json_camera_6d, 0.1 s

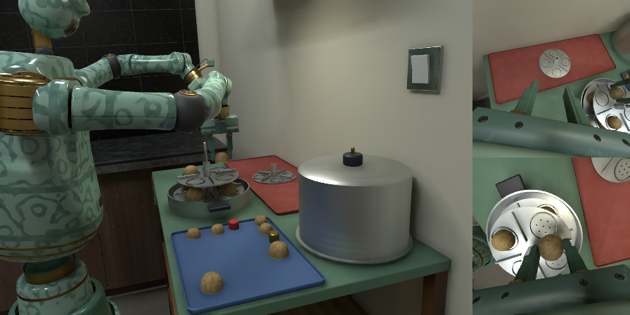R -45 -5 1108, 6 97 24, 98 -10 14, 41. L -64 -188 1317, 68 74 4, -22 25 -94, 44. Base. Camera 399, -6 -97 -24
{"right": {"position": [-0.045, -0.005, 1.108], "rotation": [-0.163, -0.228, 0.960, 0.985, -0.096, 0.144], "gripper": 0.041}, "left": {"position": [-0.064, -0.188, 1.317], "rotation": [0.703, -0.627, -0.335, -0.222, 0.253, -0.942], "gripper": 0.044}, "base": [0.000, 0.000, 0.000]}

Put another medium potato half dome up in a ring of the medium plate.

{"right": {"position": [-0.057, 0.002, 1.134], "rotation": [-0.154, -0.228, 0.961, 0.986, -0.094, 0.136], "gripper": 0.031}, "left": {"position": [-0.064, -0.188, 1.317], "rotation": [0.703, -0.628, -0.335, -0.223, 0.253, -0.942], "gripper": 0.044}, "base": [0.000, 0.000, 0.000]}
